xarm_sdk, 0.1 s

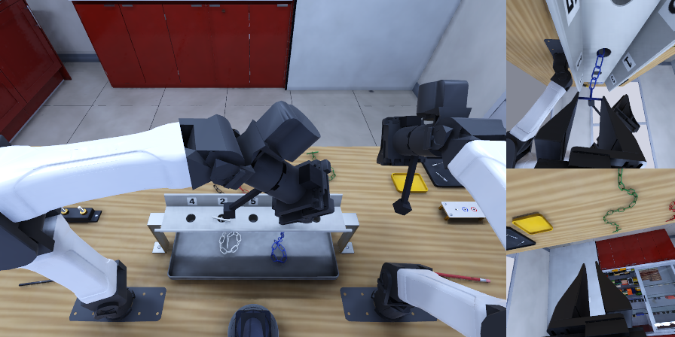R 328 -310 981, 70 0 -71, 0 100 -1, 17. L 173 -99 1016, 6 -73 -68, 98 -8 17, 39. Head 0 50. Camera -83 0 1441, 64 0 -76, 0 -100 0
right.set_servo_cartesian([328.4, -309.8, 980.8, -179.3, 44.5, -179.3])
right.set_gripper_position(198)
left.set_servo_cartesian([172.8, -98.7, 1015.5, 166.2, 45.4, 75.7])
left.set_gripper_position(439)
head.move(0.0, 49.9)

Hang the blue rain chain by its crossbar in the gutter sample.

right.set_servo_cartesian([329.4, -310.2, 981.5, -178.9, 44.8, -178.9])
right.set_gripper_position(195)
left.set_servo_cartesian([171.4, -99.1, 1011.8, 167.9, 44.7, 76.3])
left.set_gripper_position(394)
